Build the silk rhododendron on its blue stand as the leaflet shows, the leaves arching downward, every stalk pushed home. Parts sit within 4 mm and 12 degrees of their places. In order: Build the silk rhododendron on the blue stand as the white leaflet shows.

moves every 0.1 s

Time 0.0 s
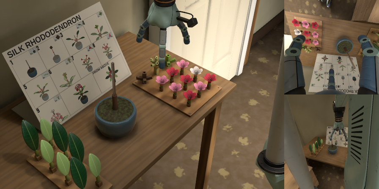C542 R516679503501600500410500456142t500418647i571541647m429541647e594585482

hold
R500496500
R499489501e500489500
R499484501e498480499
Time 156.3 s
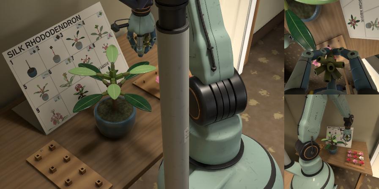C542 R499704534500600498508501600009t500486645i509505643m488507644e522584478

R483463448499492498500
R479464449500491498500
R474463451500490499500
R471464453499490500500i483490488
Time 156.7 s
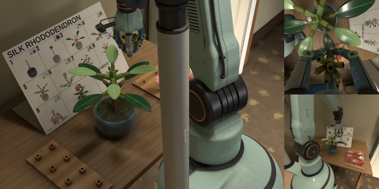C542 R490688513503600500494500600009t500486645i508505643m488507644e527575456

R471468457499491502500
R474474462499492503500
R481484471499494502500
R488494481499497502500
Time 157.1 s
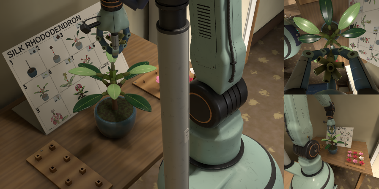C542 R480679498500600501484499599009t500486645i509505643m488507644e533572445

R493502491t499518490i486492491m519483485
R497507497499499501500t499514493i491495495m514485489
hold
R501502500499500500500t499514492
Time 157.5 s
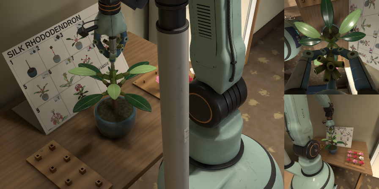C542 R479681496499600500483500599010t500485645i509505644m487506645e533572445

Rt499515492
R500500500
hold
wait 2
R500501500500504499500t499515491i492495495
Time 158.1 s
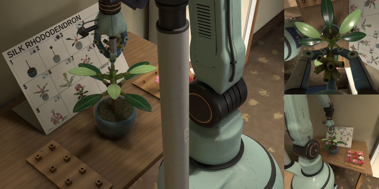C542 R479681496499600499484501599010t500485645i509505644m487506645e533572445

R499502501499507498500
R499503501498508498500
R499503501498509498500
R499502501499509498500
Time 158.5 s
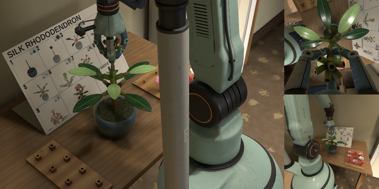C542 R479682497502600497497503600010t500485645i509505644m487506645e531573447

R499502501499509499500
R500503501498509499500
R500503501498509498500t499516492i493495496m515485488
R499503500498509498500
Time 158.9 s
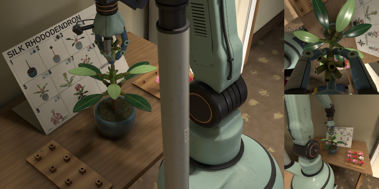C542 R479683497504600494511506599010t500485645i509505644m487506645e529573449

R499504500499508498500
R500506501
R500507500500501500500t499516491
R500505500
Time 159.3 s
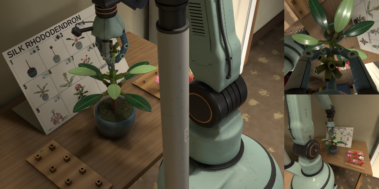C542 R479686497505600493516506598010t500485645i509505644m487506645e527574451

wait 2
Rt499516491i494495496
Rt499517491
Rt499517491
Rt499517491
Rt499517491
Rt499517491i494495497
